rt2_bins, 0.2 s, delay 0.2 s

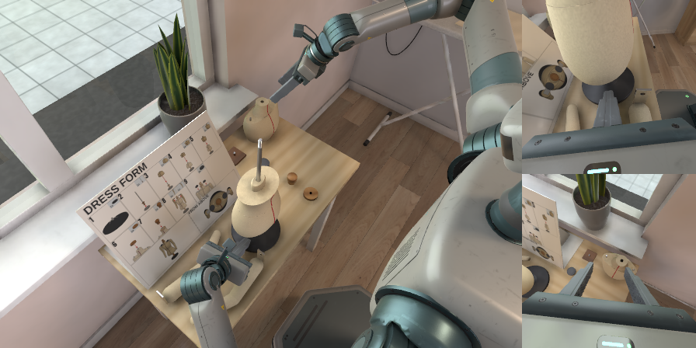R 631 -304 260, 51 19 -84, 33 -94 -1, 74. L 458 67 29, 13 -75 -65, -99 -17 0, 0. Base. Camera 194 383 948, 34 -48 -81, -79 -62 4

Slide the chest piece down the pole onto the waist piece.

0 137 127 115 129 127 124 107 128 128 128 128 128 128 255 128 128 128
